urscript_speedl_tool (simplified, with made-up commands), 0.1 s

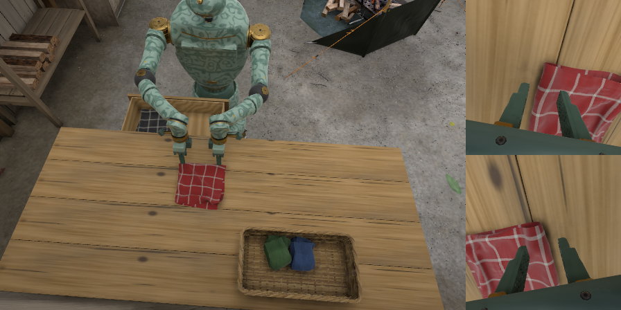R -212 1064 564, -2 97 -24, 5 24 97, 40. L -48 1062 556, -2 97 -23, -6 -23 -97, 38. Base. Camera 1900, 1 88 48, 100 -1 0

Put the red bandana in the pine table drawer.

right: speedl(in_tool([0.000, 0.000, 0.000, 0.00, 0.00, 0.00]), a=5)
right: rq_move(162)
left: speedl(in_tool([0.003, 0.002, 0.001, 0.00, 0.00, 0.00]), a=5)
left: rq_move(166)
set_base([0.000, 0.000, 0.00])
